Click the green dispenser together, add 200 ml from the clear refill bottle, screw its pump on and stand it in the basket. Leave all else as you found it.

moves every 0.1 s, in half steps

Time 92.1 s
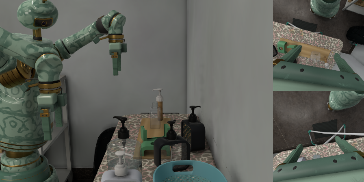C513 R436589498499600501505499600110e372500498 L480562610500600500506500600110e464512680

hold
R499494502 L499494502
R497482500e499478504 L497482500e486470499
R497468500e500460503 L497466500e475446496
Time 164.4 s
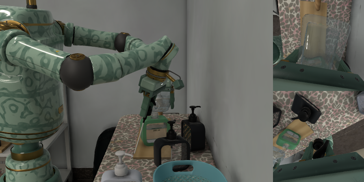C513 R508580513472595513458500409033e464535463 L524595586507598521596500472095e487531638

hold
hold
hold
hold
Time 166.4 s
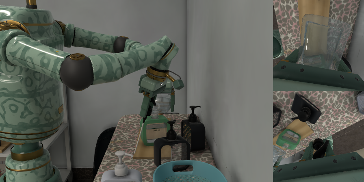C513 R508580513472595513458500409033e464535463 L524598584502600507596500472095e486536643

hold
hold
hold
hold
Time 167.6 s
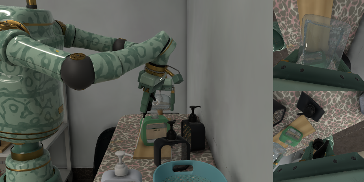C513 R508576517477596515462505408033e465535464 L523597583496599485596500472095e483538649

R501432554515482478500 L493486492463500511500
R502422562516480474500 L489486491464500510500
R502418565517478472500 L485484490464500510500
R501416567518478474500 L479484491464500510500
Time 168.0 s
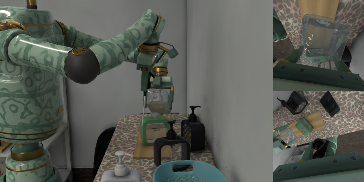C513 R509560530492597524479521405033e467531465 L521594581488591459596500472095e479543656

R501418567517478475500 L479484491464500510500
R499418566517478475500 L479484491464500510500
R499418566518478474500 L479482491463500511500e476520524
R499416566517478472500 L479480491464500510500
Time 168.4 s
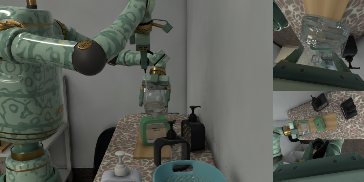C513 R509542544505594535501535406033e471527471 L516591579482575436596500472095e474549662

R500420564516480474500 L481482492467500510500
R501432554515484478500e517494536 L484486495474500507500
R499448543511486483500 L488488496481500505500
R491478537502492491500 L481484492486500504500
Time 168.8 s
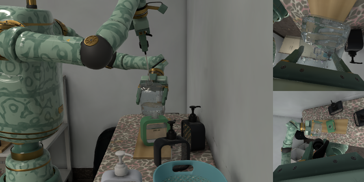C513 R509529556513589544517541411033e474525479 L513589577478561424596499472095e469553665

R480502538492498501500 L466478488486500504500
R461512546481500508500 L444466481479500507500
R445512553473500509500 L424456473473502509500
R432514553467498510500 L410446469467502510500
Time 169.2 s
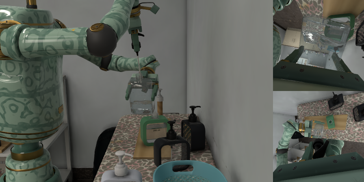C513 R500532565509595529516528405033e477517486 L501581573476547415596500472095e464556670

R424520547464498510500 L402442469464502510500
R425526537466500511500 L405442468463500511500
R430530524468500511500 L416448471467500510500
R446532513475500509500 L436460477475502509500
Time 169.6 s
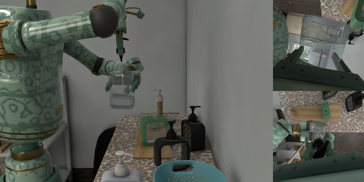C513 R486538572502600505514505401033e479504498 L482570567474523406596499473095e453563675

R462530506485500506500 L456472485483502505500
R482518501492500504500 L476486491
R493506499 L492494497497500500500
hold
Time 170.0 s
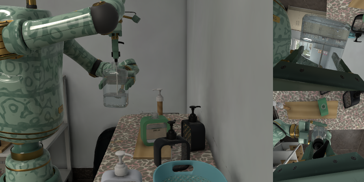C513 R482541572501600500514499401033e478502502 L478568565473517405596500472095e450565675

hold
hold
hold
hold
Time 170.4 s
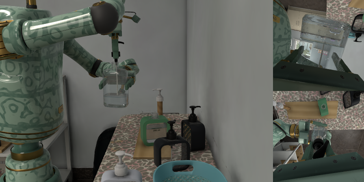C513 R482541572501600500514500401033e478502502 L478568565473517405596500472095e450565675

hold
R493512499497500488500
R486520499494500475500
R486520502491500470500e500494513
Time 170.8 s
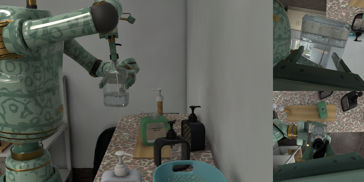C513 R481544572512599497514495401033e478502502 L478567565473517405596499472095e450565675

R493514502492500471500 Le503494505
R499510502495500481500
R501506498
R505504497
